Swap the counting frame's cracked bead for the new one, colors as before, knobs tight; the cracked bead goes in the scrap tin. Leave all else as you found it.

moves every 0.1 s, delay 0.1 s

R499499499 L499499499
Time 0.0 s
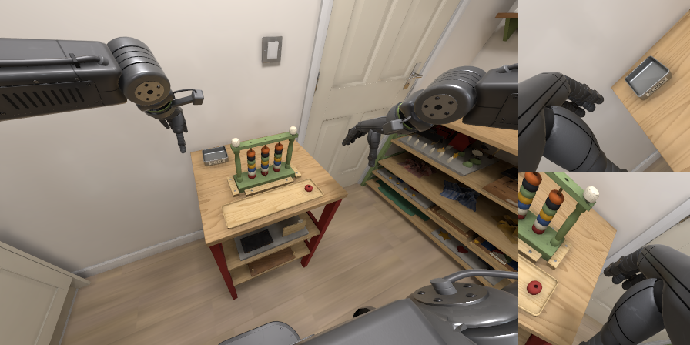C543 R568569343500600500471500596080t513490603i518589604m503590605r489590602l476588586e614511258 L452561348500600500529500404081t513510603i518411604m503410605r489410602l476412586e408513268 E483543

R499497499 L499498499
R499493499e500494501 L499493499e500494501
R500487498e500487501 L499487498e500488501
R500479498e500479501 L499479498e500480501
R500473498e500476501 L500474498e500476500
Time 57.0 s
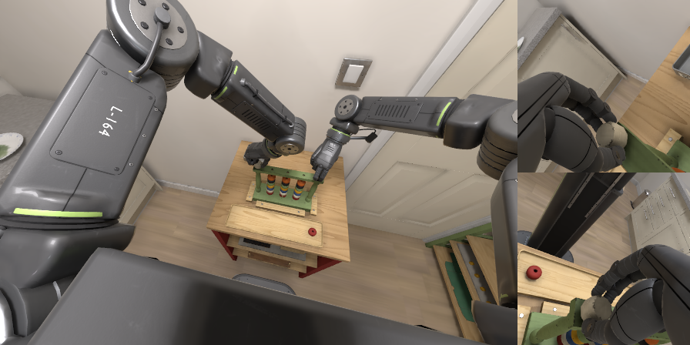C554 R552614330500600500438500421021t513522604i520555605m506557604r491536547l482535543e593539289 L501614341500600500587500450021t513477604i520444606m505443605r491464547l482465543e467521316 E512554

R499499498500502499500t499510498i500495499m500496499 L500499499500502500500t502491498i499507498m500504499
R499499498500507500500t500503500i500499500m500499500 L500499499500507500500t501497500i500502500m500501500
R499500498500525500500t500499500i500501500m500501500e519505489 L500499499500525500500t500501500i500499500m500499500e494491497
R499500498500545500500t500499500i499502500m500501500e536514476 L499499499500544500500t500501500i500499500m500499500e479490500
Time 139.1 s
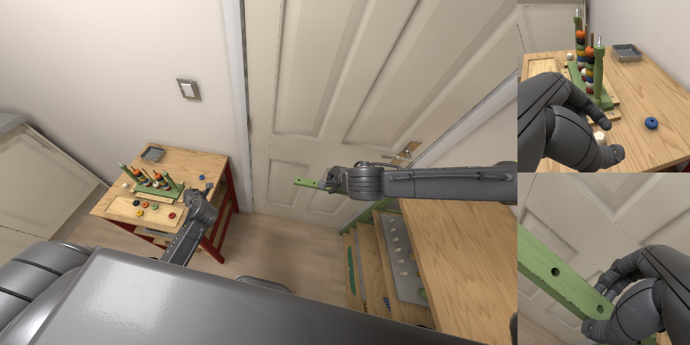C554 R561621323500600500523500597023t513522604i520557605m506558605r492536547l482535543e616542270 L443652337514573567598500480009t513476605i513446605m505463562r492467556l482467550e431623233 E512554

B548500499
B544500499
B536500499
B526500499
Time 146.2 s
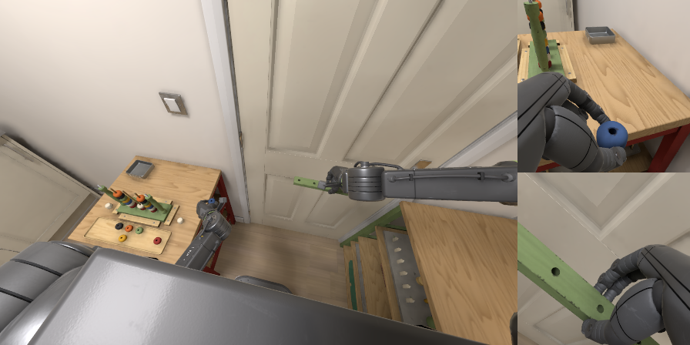C555 R560621321500600500523500597023t513522604i520558605m506558605r492536547l482535543e615541267 L451668331513574566598500480014t513479604i513441605m506462552r492465547l482465543e435624229 E512554

B456500500
B447500500
B444500500
B447500500
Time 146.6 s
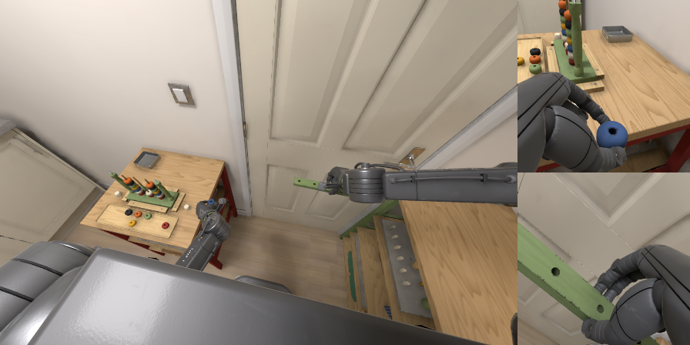C554 R560620322500600501523499597023t513522604i520558605m506558605r492536547l482535543e616541270 L451668331513573567598500480014t513479604i513441605m506462552r492465547l482465543e435624231 E512554

Rt500515495 B456500500
B469500500
B485500500
B497504500
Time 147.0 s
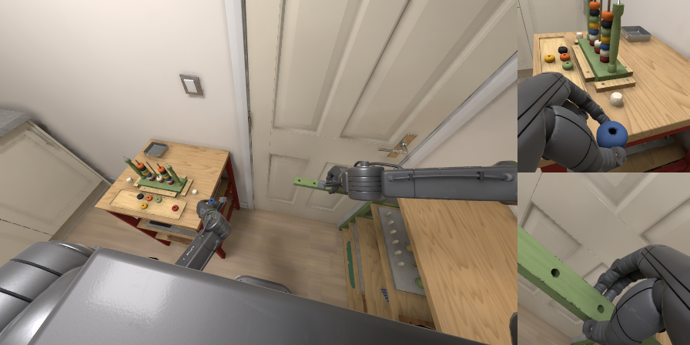C554 R561620323500600501523499597023t512522604i520557605m506558605r492536547l482535543e616542272 L451668333513573567598500480014t513479604i513441605m506462552r492465547l482465543e436624234 E512554

B502512501
B501523501
B500533501
B500543501
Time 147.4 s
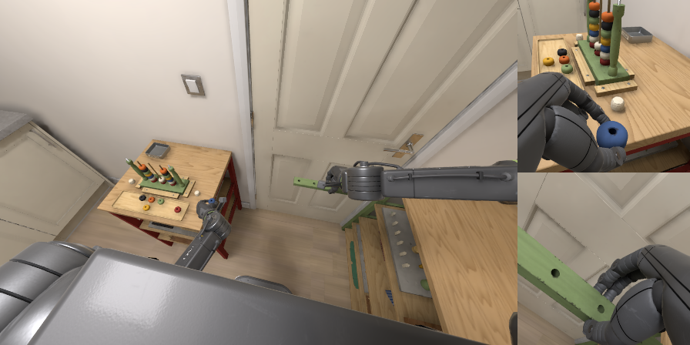C554 R559621322499600500523500597023t512522604i520557605m506558605r492536547l482535543e613541269 L449668331513573567598501480014t513479604i513441605m506462552r492465547l482465543e432624231 E512554

B499551501
B499557501
B500560501
Rt502515496i499493499m499492497 B500562501
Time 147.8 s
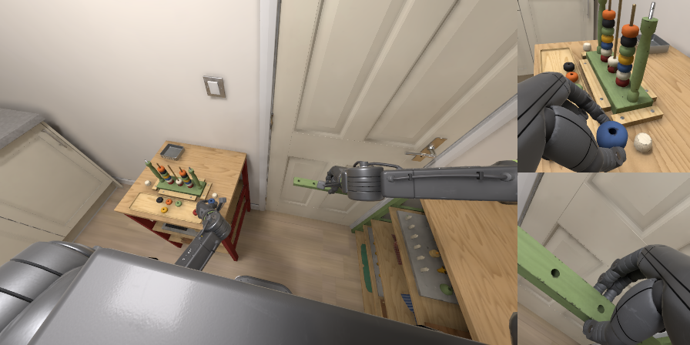C554 R560621323500600500523500597023t512522604i520557605m506558605r492536547l482535543e616541270 L451668332513573567598500480014t513479604i513441605m506462552r492465547l482465543e435624232 E512554

B500563501
B500561501
B500557502
B500551502
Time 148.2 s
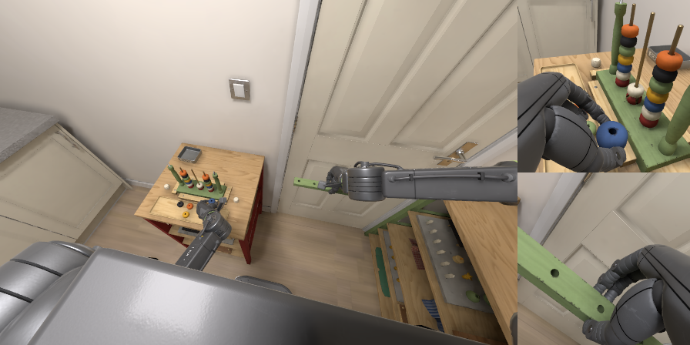C554 R561621322500600500523500597023t512522604i520558605m505558605r492536547l482535543e616541269 L451668332513573567598500480014t513479604i513441605m506462552r492465547l482465543e436624231 E512554

B500544501
B500535500
B500525500
B500514500
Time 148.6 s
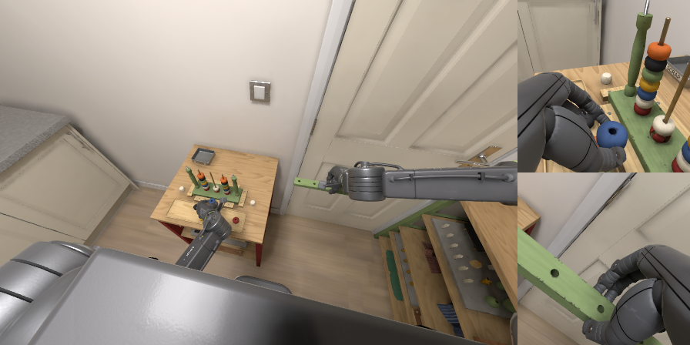C554 R561621322500600500523500597023t512522604i520558605m505558605r492536547l482535543e617541269 L452668331514573567598500480014t513479604i513441605m506462552r492465547l482465543e437624231 E512554

hold
hold
hold
hold
